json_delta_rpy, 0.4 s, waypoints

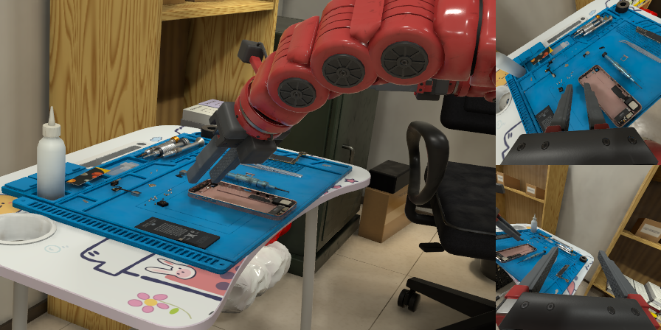R 526 -322 158, 91 41 -7, 42 -88 21, 80. L 610 -13 48, 61 -32 -73, -54 -84 -8, 22. Camera 220 717 337, 39 -86 -31, -89 -44 10

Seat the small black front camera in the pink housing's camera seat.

{"right": {"position": {"x": -0.2, "y": 0.0, "z": -0.1}}, "left": {"position": {"x": 35.3, "y": 33.3, "z": -15.7}, "rotation": {"roll": -9.0, "pitch": -5.0, "yaw": 20.2}}}
